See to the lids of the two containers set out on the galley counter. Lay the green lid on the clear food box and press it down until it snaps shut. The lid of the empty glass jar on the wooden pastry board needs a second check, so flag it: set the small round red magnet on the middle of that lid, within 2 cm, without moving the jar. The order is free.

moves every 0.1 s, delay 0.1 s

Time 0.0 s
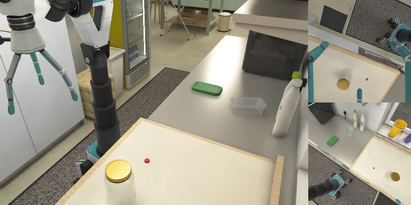C532 R419592408500600500559500581175t500404700i583548700m417548700e339533451

R500500502
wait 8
R502502502
R511511503t500506500i495497500m505497500
R523522504t500512500i490494500m510494500
R536534506t500512500i490494500m510494500
R544542506t500511500i491495500m509495500
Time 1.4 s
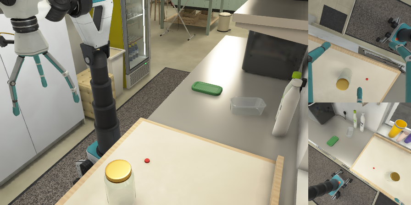C532 R422595408500600500559500581165t500411700i577544700m423544700e341536449

R549547507t500511500i490495500m510495500
R552549508t500511500i491495500m509495500
R554551508t500511500i491495500m509495500
R555551508t500511500i491494500m509494500e548560487
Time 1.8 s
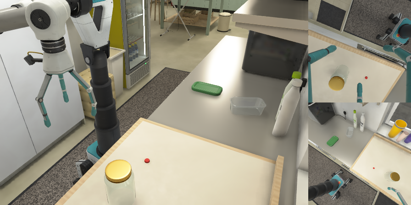C532 R440612410500600501559500581132t500428700i563537700m437537700e357563438

R554551508t500511500i491494500m509494500e547544490
R554550508t500511500i490494500m510494500e545537493
R554550509t500511500i490495500m510495500
R554551509t500511500i490495500m510495500
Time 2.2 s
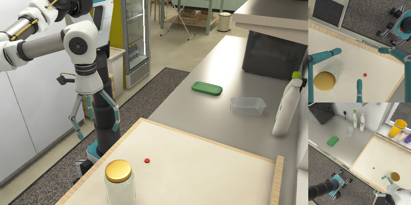C532 R455626411499600501559500581107t500441700i553530700m447530700e370575436

R553551508t500512500i490494500m510494500
R552550508t500512492i490494497m510494497
R549548507t500512481i490494487m510494487
R546545507t500512470i490494477m510494477
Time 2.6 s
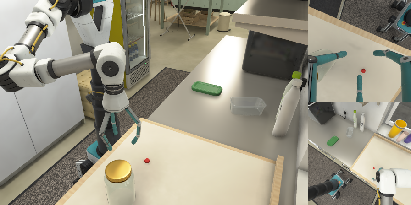C532 R473643413499600501559500581076t500458698i539523699m461523699e386588436

R540542506t500511478i490494473m510494473
R535539506t500509489i491495482m509495482
R530535505t500503498i498499492m502499492
R524530505t500503499i499499498m501499498
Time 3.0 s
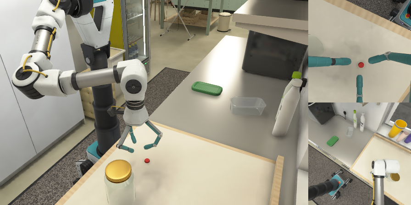C532 R489659415499600501559500581040t500474668i523513668m477513668e402598440

R516520503t500502499i498499499m502499499
Rt500505498i494496498m506496498
Rt500501500i499500500m501500500
Rt500499501i500500501m500500501
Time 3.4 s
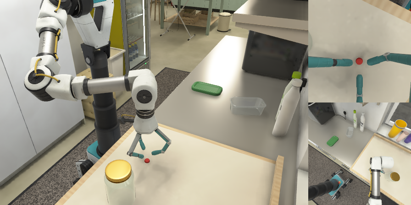C532 R494665416499600500559500581035t500477667i521512667m479512667e406600441

Ri501501501m499501501
hold
hold
R500500502
R500500503
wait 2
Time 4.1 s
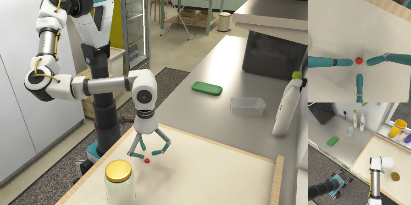C532 R494666416500600500559500581035t500476668i521512668m479512668e406600441

hold
R499510501
R499520500
R499526500
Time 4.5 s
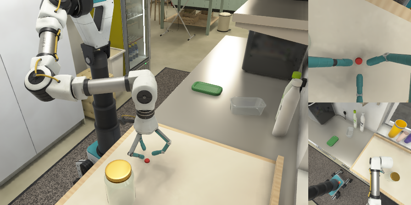C532 R494667416500600500559500581035t500476668i521512668m479512668e406600441

R499525500
R499520500
R499516501
hold
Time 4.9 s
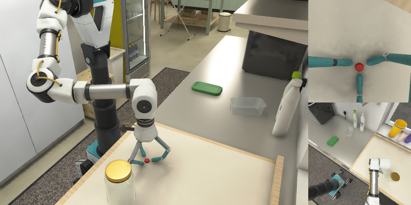C532 R494675415500600500559500581035t500476667i521512668m479512668e406603443

R500507502
hold
Rt500498502
R500506502
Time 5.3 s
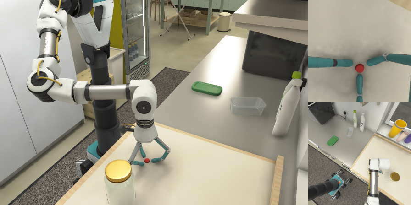C532 R494675415500600499559500581034t500477666i521512667m479512667e406603443

hold
Rt500503502i496498501m504498501
hold
Rt500504501i496498500m504497500
Rt500504501i496497500m504497500
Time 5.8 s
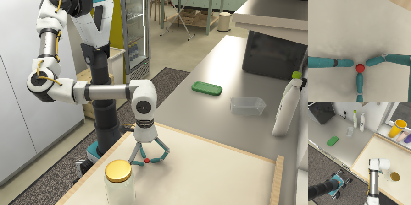C532 R494675415500600499559501581028t500480666i517510667m483510667e406603443

Ri496497500m504497500
Rt500503502i496498501m504498501
Rt500503502i496498501m504498501
Rt500503502i501501501m499501501
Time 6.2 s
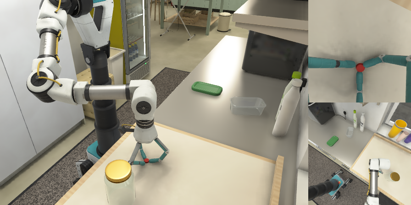C532 R494675415500600499559500581019t500484666i514508667m486508667e406603443

Rt500504501i501501500m499501500
Rt500504501
Rt500500501
Rt500499500i497498499m503498499
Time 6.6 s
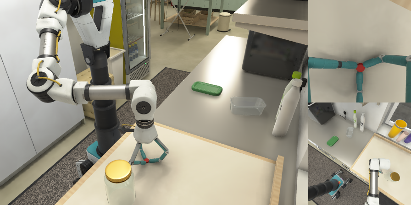C532 R494675415500600500559500581016t500489666i514508667m486508667e406603443

Rt500501499i494496497m506496497
Rt500502499i494497498m506497498
R500502503
R500495503
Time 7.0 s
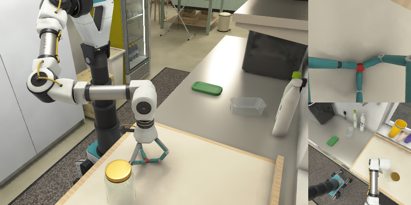C532 R494675415500600500559500581015t500488665i513507666m487507666e406603443

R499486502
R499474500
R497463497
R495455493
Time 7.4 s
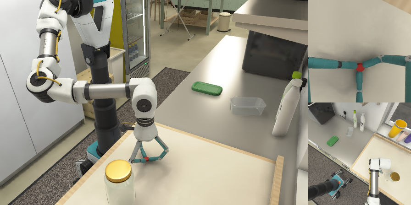C532 R494672415500600500559500581015t500488665i513507667m487506667e406602443

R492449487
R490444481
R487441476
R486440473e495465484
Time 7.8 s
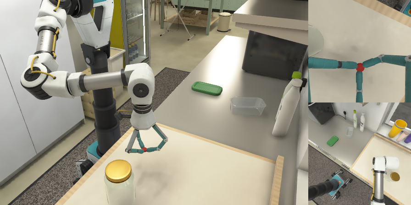C532 R492656411500600500559500581014t500488665i513507667m487506667e405596439

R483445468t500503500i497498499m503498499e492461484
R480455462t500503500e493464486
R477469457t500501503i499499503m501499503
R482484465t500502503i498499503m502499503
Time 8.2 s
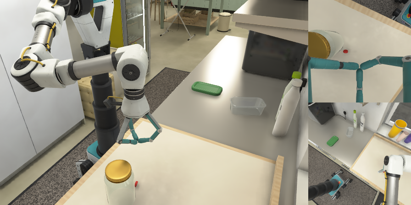C532 R487637400500600500559500581003t500492665i507504664m493504664e402584434

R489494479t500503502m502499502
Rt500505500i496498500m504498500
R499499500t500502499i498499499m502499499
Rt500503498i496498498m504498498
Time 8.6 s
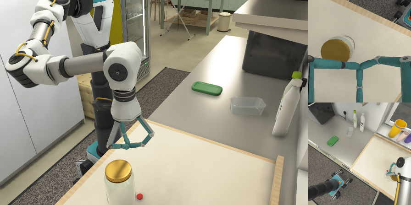C532 R482633391500600501559500581000t500494668i506503668m495503668e402581433

R501500502500501500500
R507499505500505500500t500496507i502501507m498501507
R515498509500510500500t500483520i514508520m486508520
R520498512500516500500t500466528i529517528m471517528e516499501
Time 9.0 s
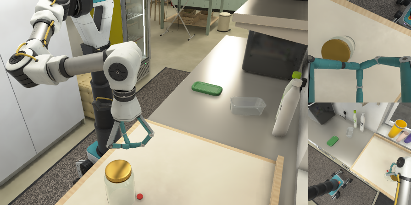C532 R482633391500600500560500580000t500493670i506503670m494503670e402581433

R520499512500521500500i523513519m477514519e515494499
R518500510500523500500t500480510i518510510m482511510e514494499
R517502508499524500500
R515505505500524500500i505503502
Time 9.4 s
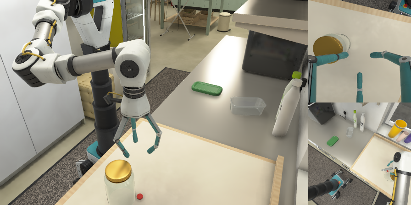C532 R489633394500600501576500565068t500458698i534520698m466520698e407580433

R514508503500524500500
R510511500500524500500
R507513499499524500500
R504514497499524500500
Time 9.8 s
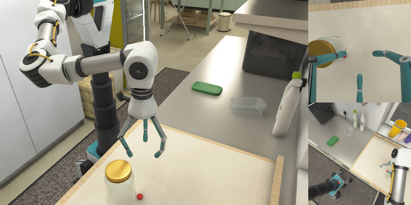C532 R494636395500600501592500539078t500454700i539523699m461523699e413582434

R502514496499524500500
R500515496500524500500
R499515496500524500500
R499515496500524500500
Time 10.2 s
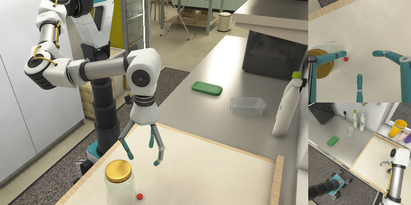C532 R495640393500600500599500516078t500454700i539523699m461523699e414584435

R498515496499524500500
R498516496499524500500
R497517496499524500500
R496517496500524500500
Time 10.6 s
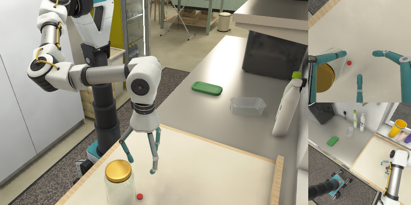C532 R494645391500600500599500484078t500454700i539523699m461523699e415588436

R495519496500523500500
R494521496500521499500
R493524495499517499500
R492523495499511500500
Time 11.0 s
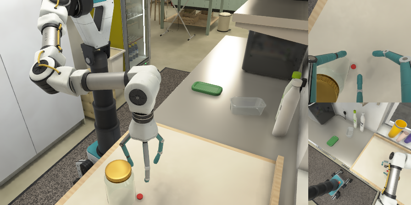C532 R493651390500600501592500462078t500454700i539523699m461523699e415590438

R492522496
R494515498
hold
hold
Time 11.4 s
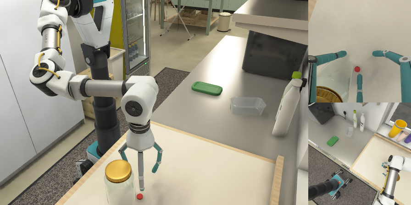C532 R491658388500600500588500453078t500454700i539523699m461523699e414593439

hold
hold
R498507502e498498499
R495513502
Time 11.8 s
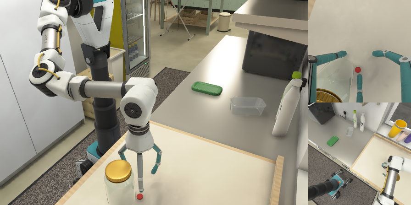C532 R491659387500600500588500453078t500454700i539523699m461523699e414593439

R494517502
R495517502
R497515502
R499512502
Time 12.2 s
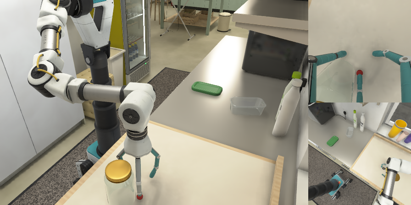C532 R489665388500600500588500453078t500454700i539523699m461523699e412594439

hold
R499506502
R499505502m499501501
hold
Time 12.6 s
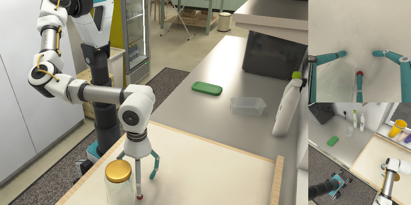C532 R489665387500600499588499453077t500454700i539523699m461522698e412595439

hold
R501503502m499501502
R503502503
R507502507
R511503511m499503502
R515503515
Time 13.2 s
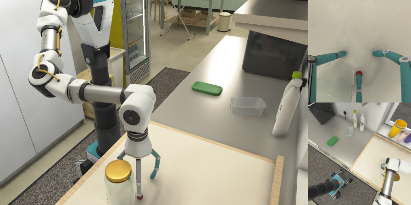C532 R490665388500600499588499453078t500454700i539523699m460521699e412595439

R517503518
R519504520m503503500
R519504520m505502500
R517502517501500500500
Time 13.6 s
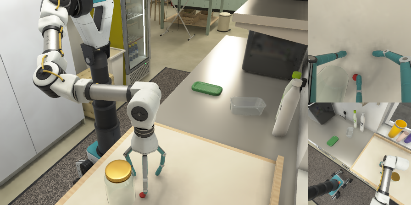C532 R496666393500600499588500453079t500454700i539523699m460525701e417597441

R514498514m501498499
R508494510m500498499
R504490505
R501486498
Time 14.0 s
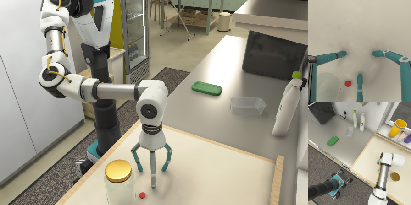C532 R500666397500600500588500453078t500454700i539523699m461523700e419597442

R501484492
R501488484
R501493478
R501498476
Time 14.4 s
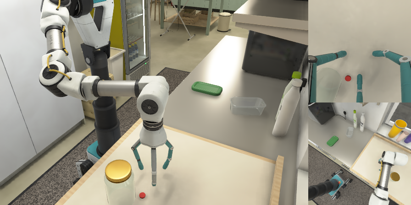C532 R501661394500600500588500453078t500454700i539523699m461523700e421595441

R501499477
R501499485
hold
hold
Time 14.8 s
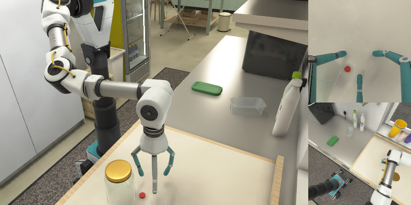C532 R501660386500600500588500453078t500454700i539523699m461523700e426591441

hold
hold
Rt500498501i503501501m497501501
Rt500485503i513508503m487508503
Rt500469503i528516503m471516503
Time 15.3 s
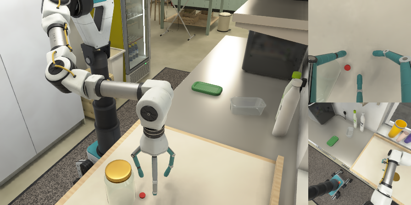C532 R501660386500600500588500453082t500452700i541523700m459523700e426591441

Rt500460499i536521499m464521499
Rt500467497i529517497m471517497
hold
hold
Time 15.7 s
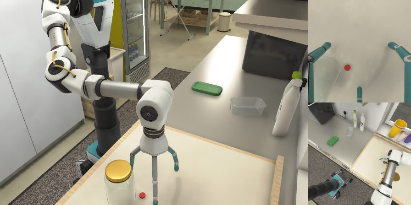C532 R501660386500600500588500453175t500404700i582548700m418548700e426591441

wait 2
R498500497500507500500t500506500i495497500m505497500
R496501492500513500500t500512500i491494500m510494500
R494501488500519500500i491495499m509495499
R493501488500521500500t500510499i491495499m508495499
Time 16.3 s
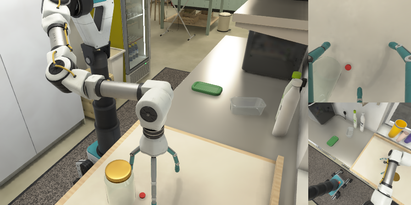C532 R501660385500600500585500448166t500410700i577545700m423545700e427591441

R492500489500522500500t500511500i491495500m509495500
R490500490499522500500t500511500i490494500m510494500
R488501491499519500500t500512500i490494500m510494500
R486501492499516500500t500511500i490494500m510494500
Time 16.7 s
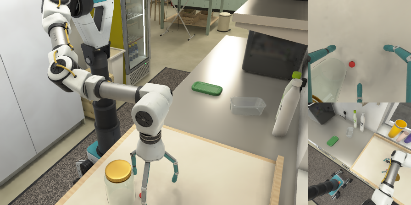C532 R498661380500600500570500429137t500425700i565538700m435538700e428590441

R485501495500510500500t500511500i490494500m510494500
R485501498t500511500i490494500m510494500
Rt500511500i490494500m510494500
R494500501t500511500i489494500m510494500
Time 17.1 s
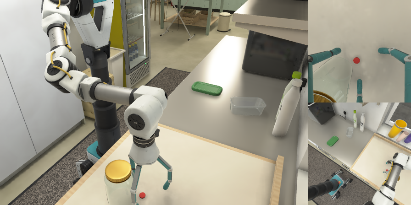C532 R494661378500600500559500419107t500440700i552530699m448530700e425591440

Rt500512500i489494500m510494500
Rt500512500i490494500m510494500
Rt500512500i490494500m510494500
Rt500512500i490494500m510494500
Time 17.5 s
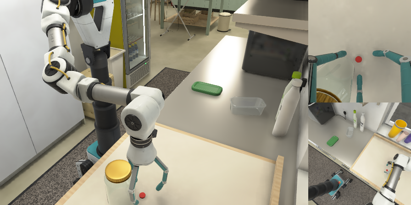C532 R492661378500600500559500419076t500456700i538522699m461522700e424591440

Rt500512500i490494500m511494500
R500500502t500513500i489494500m511494500
Rt500506500i495498500m509495500
Rt500504500i495498500m505497500
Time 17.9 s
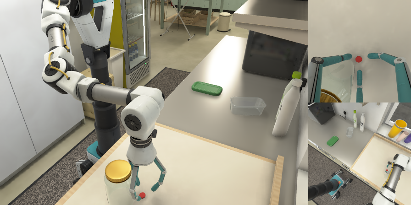C532 R492661378500600500559500419041t500474700i524514700m476514700e424591440

R499501502t500504499i496497499m503498499
R498507502t500501500i499499500m501500500
R496514501i499499500e500499500
R496517501t500499500
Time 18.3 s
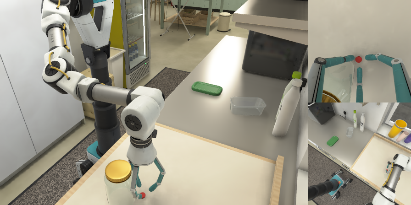C532 R492662378500600500559500419033t500478699i520512699m480511699e424592440

R497515501
R498510502
hold
hold
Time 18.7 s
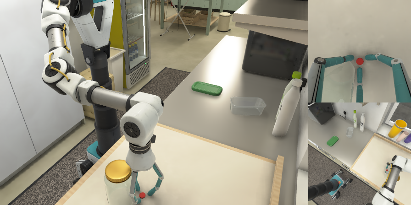C532 R491667377500600500559500419034t500477699i520511699m480512699e424592441

Rt500502500i499499500m502499500
Rt500507500i494496500m506496500
Rt500511500i490494500m510494500
Rt500510500i490495500m510494500
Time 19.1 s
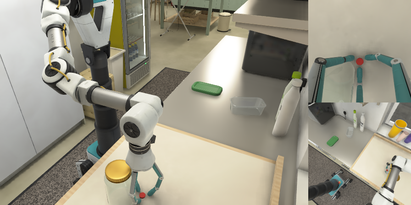C532 R491667377500600500559500419029t500480699i519510699m481511699e423592441

Rt500503499i496498499m505497499
Rt500504498i493496497m507496497
hold
hold
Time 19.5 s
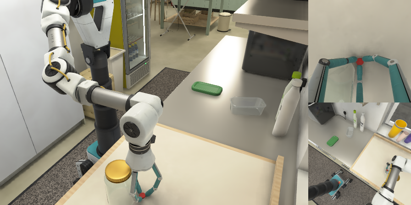C532 R491667377500600500559500419017t500486699i513507699m487508699e423592441

R499501502i494497498
R500496502
R500490502
R502479502
R503470502t500504499i495497499m505497499
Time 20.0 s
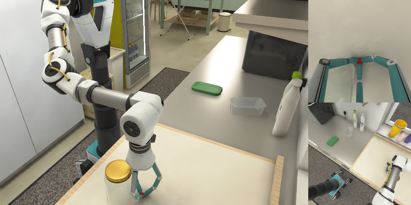C532 R491665377500600500559500419008t500489698i509505698m491505697e423592440

R506460503t500503499i497498499
R507453503t500497502i503502503m496502503
R506444503t500497502i503502502m497502502
R502442503t500497502i503502502
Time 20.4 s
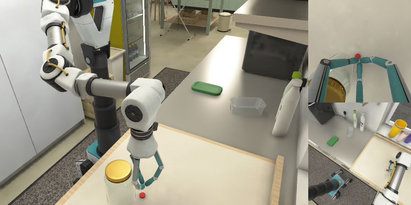C532 R494650377500600500559500419009t500488699i509505699m491505699e424587438

R500457503t500501499i498499499m502499499
R499477502t500506498i492496497m508496497
Rt500501500i499500500m501500500
Rt500503499i497498499m503498499
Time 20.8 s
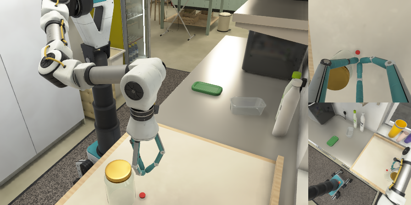C532 R494639378500600500559500419001t500492698i505503698m495503698e424583437

Rt500498501i503502501m497502501
R499505502t500494501i507504501m493504501
R498519502t500488501i512507501m488507501
R498534502t500489501i510506501m490506501
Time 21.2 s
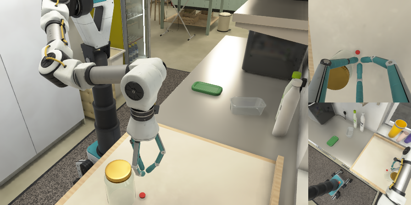C532 R494640378500600500559500419017t500485699i513507699m487507699e424584437

R497544502t500494500
R496546502
R495543502
R495538502
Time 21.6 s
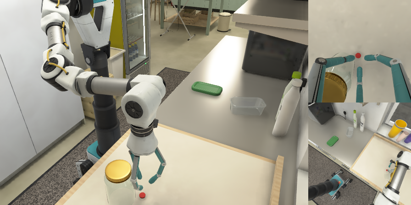C532 R493653378500600500559501419030t500479699i518511700m482511699e424588439

R495533501
R496527501
R497521501
R498515502
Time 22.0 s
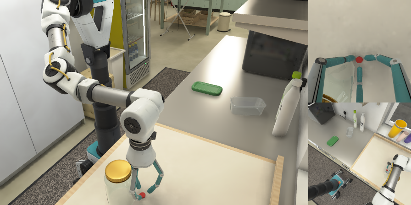C532 R492664377500600500559501419030t500479699i518511700m482511699e424592440

hold
hold
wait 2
Rt500501500i499499500m501499500
Rt500507500i494496500m506496500
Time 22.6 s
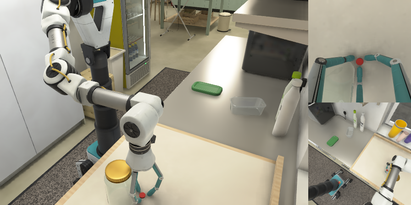C532 R491667377500600500559500419029t500479699i518511699m482511699e424593441

Rt500508500i494497500
Rt500504499i494496498m506497498
Rt500507497i490494496m510494496
hold
